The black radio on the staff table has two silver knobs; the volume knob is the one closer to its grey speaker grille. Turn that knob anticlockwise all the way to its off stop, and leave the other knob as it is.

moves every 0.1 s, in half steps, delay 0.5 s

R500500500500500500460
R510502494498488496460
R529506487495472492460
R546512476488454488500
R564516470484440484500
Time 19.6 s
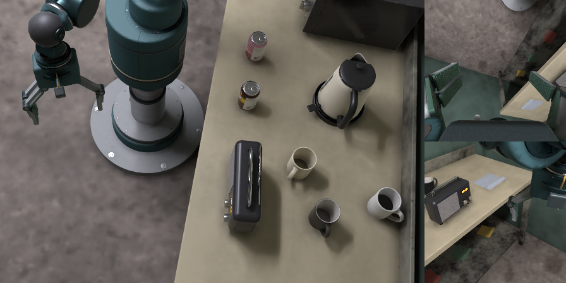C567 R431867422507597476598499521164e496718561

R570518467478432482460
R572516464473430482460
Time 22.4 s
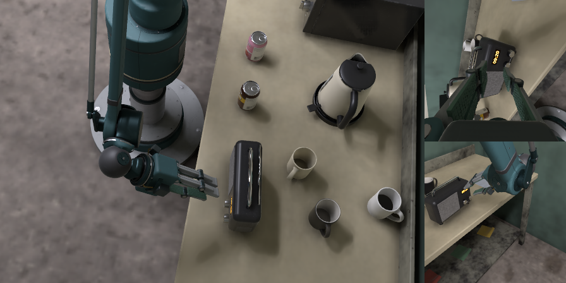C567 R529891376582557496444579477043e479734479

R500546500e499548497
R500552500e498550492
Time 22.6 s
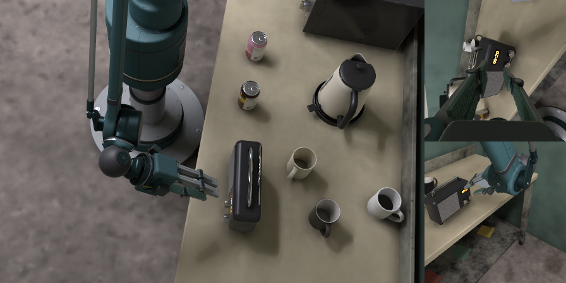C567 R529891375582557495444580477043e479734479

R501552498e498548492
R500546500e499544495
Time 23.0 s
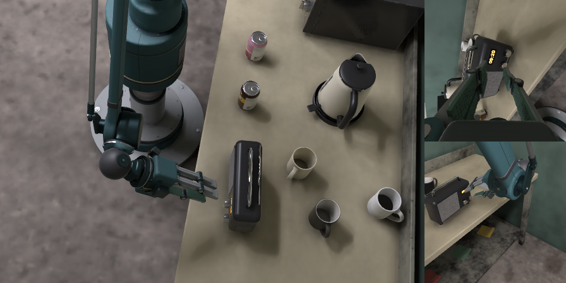C567 R529897376582557495444580477043e479738478

Re501510505
hold
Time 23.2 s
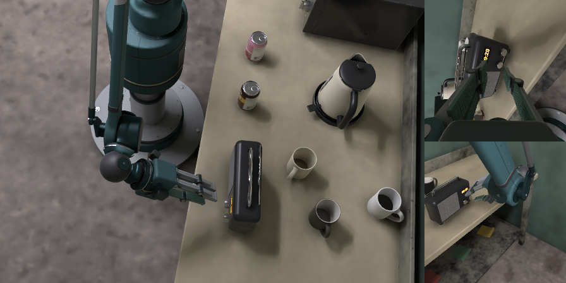C567 R529903375582556495444580477043e479744478

hold
hold
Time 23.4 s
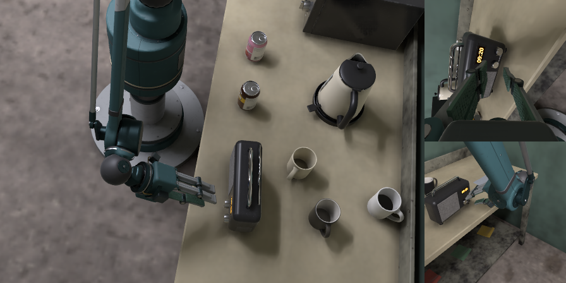C567 R529908375582556495444580477043e479749477

hold
R504510500499500490500
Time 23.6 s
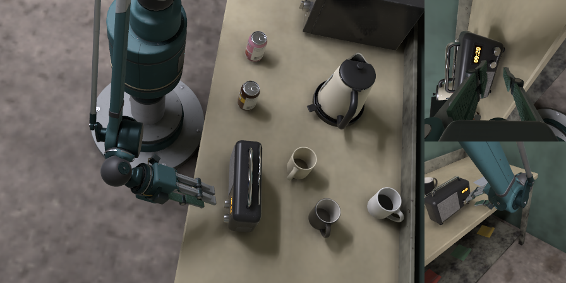C567 R530909375582557495444580477043e479752479

R509518501500500481500
R513524498499500474500
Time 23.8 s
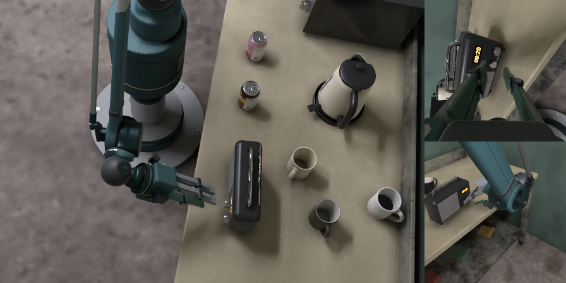C567 R530909375582557495444580477043e479752479

R518524501499498469500
R517524498499498467500
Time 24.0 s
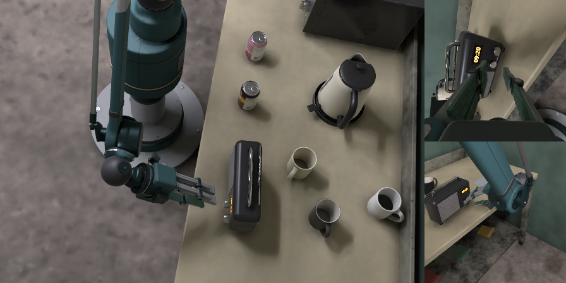C567 R530909375582557495444580477043e479752479

R519520500499498467500
R519518500498498468500
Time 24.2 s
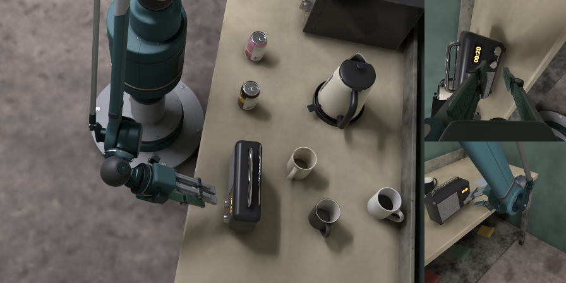C567 R530911376585553495448582477043e479753477

R519516500499498469500
R517512498500498472500
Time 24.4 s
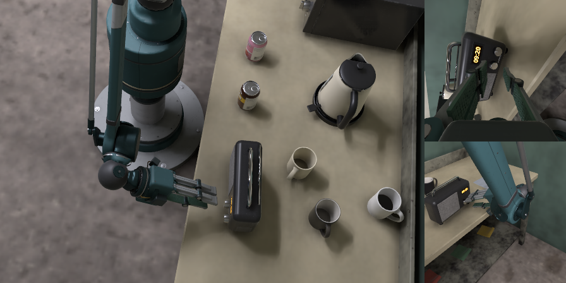C567 R532913376590543494456587477043e477757470

R517510498500498477500
R520506498498498487500
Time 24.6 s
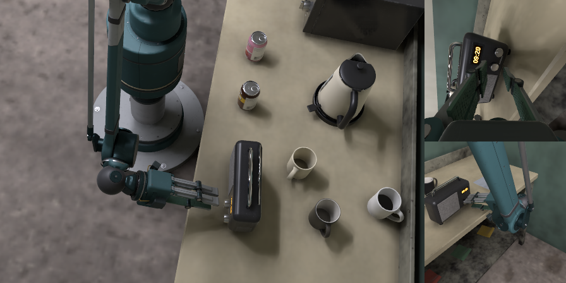C567 R534915376595532494468592476043e475764460

R524502498
R523500500
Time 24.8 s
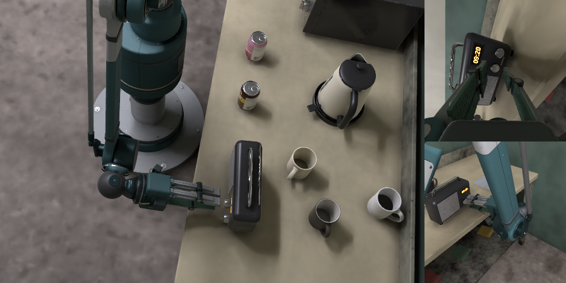C567 R536917376598520493479594475043e473771452

R519502500500500500479
R510502499
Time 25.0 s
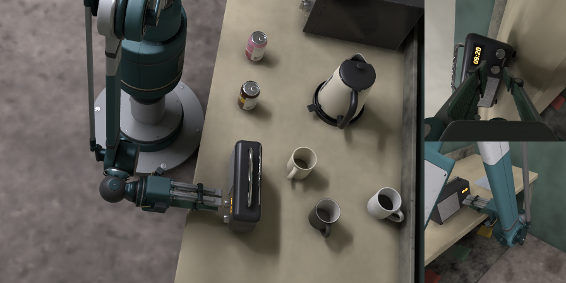C567 R538918375599511493488596475043e472777444

hold
R500500500
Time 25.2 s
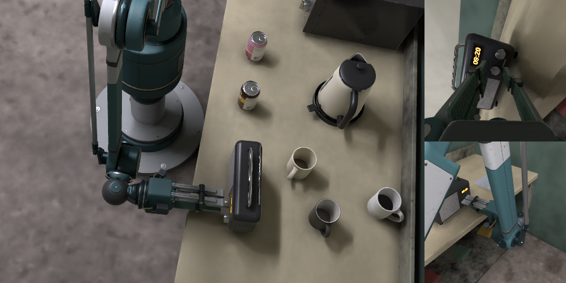C567 R540919375600507494492596474043e473781440

hold
hold
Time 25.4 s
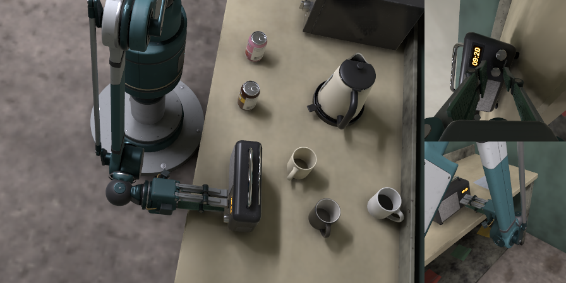C567 R543919375600507494492596474043e474782440

hold
hold
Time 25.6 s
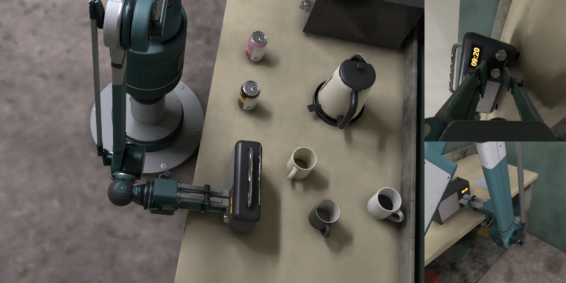C567 R544919375600507494492596474043e475782439

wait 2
R500498500473498503500
R502498501442496503500
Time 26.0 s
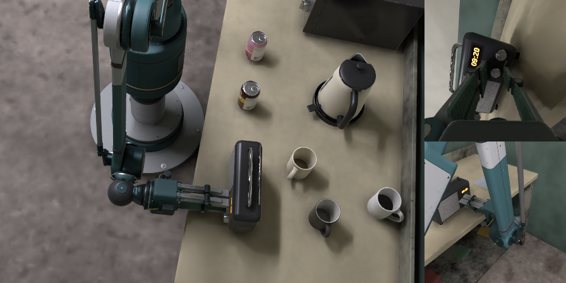C567 R544919375600507494492596474043e475782439

R502498501424494504500
R500498500414494505500
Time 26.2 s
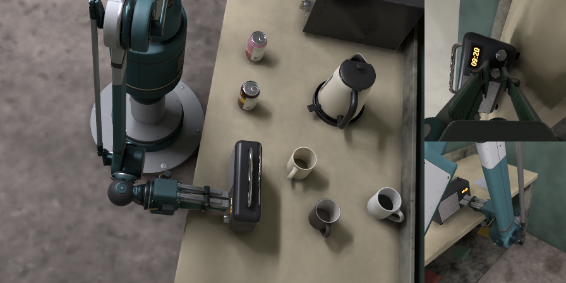C567 R544919375600507494492596474026e475782439

R500498500411494506500
R500500500411494506500
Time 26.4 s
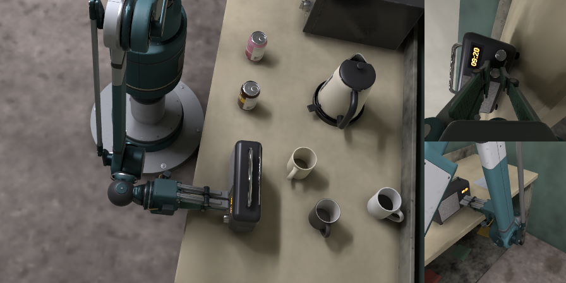C567 R544919375600507494492596474026e475782439

R500500500411492506500
R501500498411492506500
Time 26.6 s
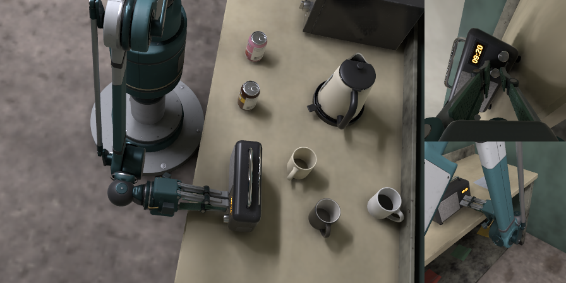C567 R544919375600507494491588454026e475782440

R503500499409492505500
R503500499409494505500
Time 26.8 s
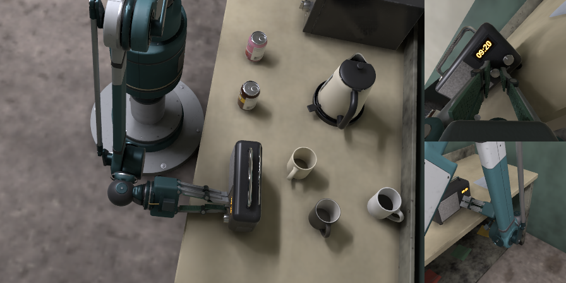C567 R544919375600507494491568427026e475782440

R500500500411494506500
R500500500420494506500
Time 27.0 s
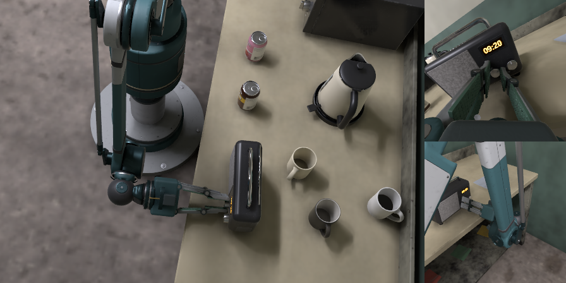C567 R544919375600507493491539408026e475781440

R501500498432494504500
R501500498450496503500
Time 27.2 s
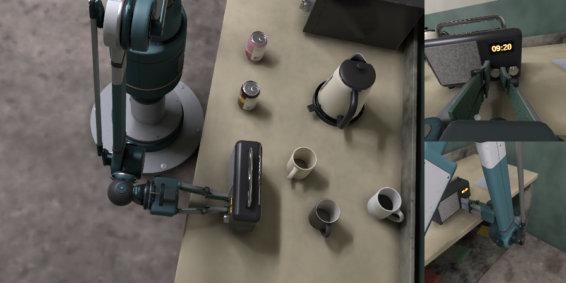C567 R544919375600507494494506400026e475782440

R501500498466498503510
R502500501480500502508
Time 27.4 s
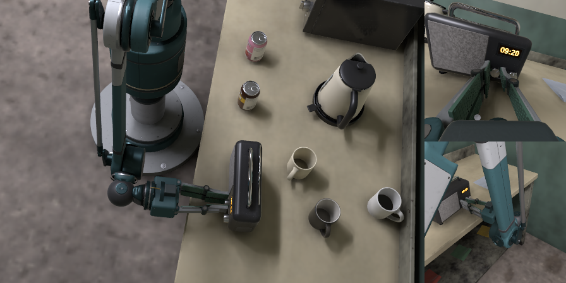C567 R544919375600506494496471405026e475782439

R502498501490500501500
hold
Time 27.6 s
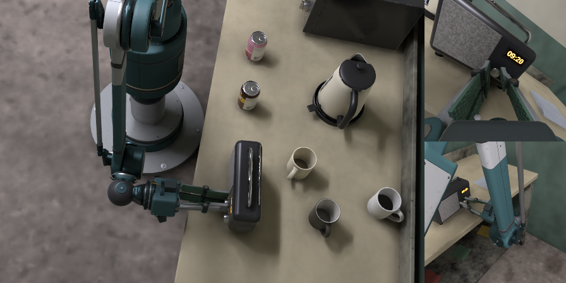C567 R544919375600507494499442418026e475782439

hold
hold
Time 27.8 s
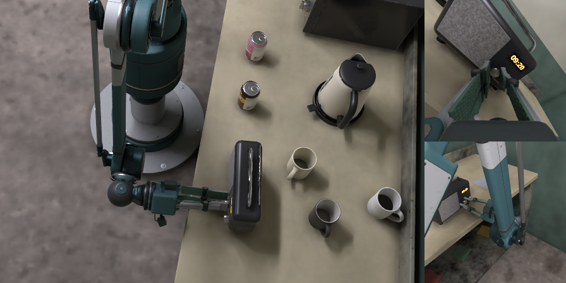C567 R544919375600506494501427432026e475782439

hold
hold
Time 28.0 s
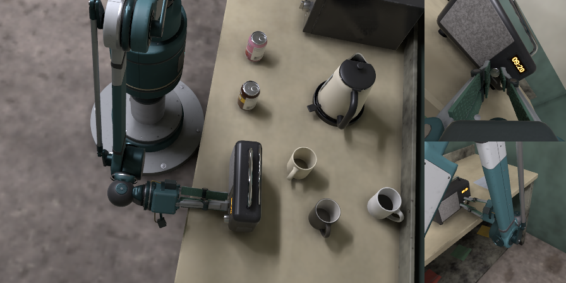C567 R544919375600507494502421438026e475782439

hold
R481500500
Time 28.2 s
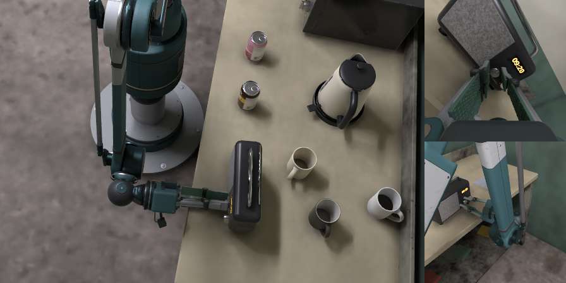C567 R544919375600507494502420440036e475782440

R461496503499500502500
R460490502500500512500
R468486502502500524500
